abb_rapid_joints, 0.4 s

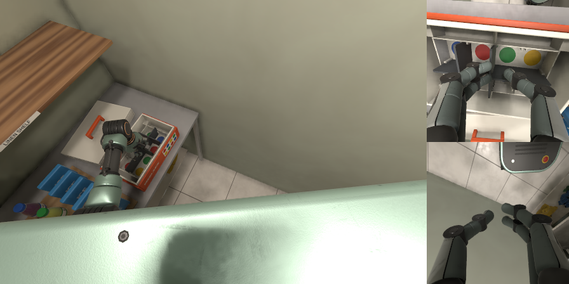R joints -43 0 109 0 -57 -90, 184 -238 853, 15 0 -99, -1 100 0, 12, tips 0 -15 146, 12 14 147, -12 14 147. L joints 10 8 76 9 -80 -30, 490 294 899, 10 -1 -99, -88 47 -10, 18, tips 0 18 145, 12 -17 146, -12 -17 146. Torso joints 945. Base. Camera 114 -6 1686, 44 -4 -90, -10 -100 0
T_ROB_R: MoveAbsJ [-43.3,0.2,109.4,0.4,-57.5,-90.3], vmax, fine, tool0;
T_ROB_R: g_MoveTo 11.6;
T_ROB_R: Set_thumb [0.0,-15.1,145.6];
T_ROB_R: Set_index [11.5,13.7,146.7];
T_ROB_R: Set_middle [-11.5,13.7,146.7];
T_ROB_L: MoveAbsJ [9.6,8.0,75.8,8.8,-79.5,-30.4], vmax, fine, tool0;
T_ROB_L: g_MoveTo 18.5;
T_ROB_L: Set_thumb [0.0,18.5,145.2];
T_ROB_L: Set_index [11.5,-17.2,146.1];
T_ROB_L: Set_middle [-11.5,-17.0,146.4];
Set_torso [945.0];
Set_base [0.0,0.0,0.0];

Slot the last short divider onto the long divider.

T_ROB_R: g_MoveTo 11.7;
T_ROB_R: Set_thumb [0.0,-14.7,145.8];
T_ROB_R: Set_index [11.5,14.1,147.0];
T_ROB_R: Set_middle [-11.5,14.1,147.0];
T_ROB_L: MoveAbsJ [-7.2,16.5,98.0,9.1,-82.5,-12.8], vmax, fine, tool0;
T_ROB_L: g_MoveTo 19.0;
T_ROB_L: Set_thumb [0.0,18.7,145.2];
T_ROB_L: Set_index [11.5,-17.5,146.1];
T_ROB_L: Set_middle [-11.5,-17.5,146.2];
Set_base [0.1,0.0,0.0];
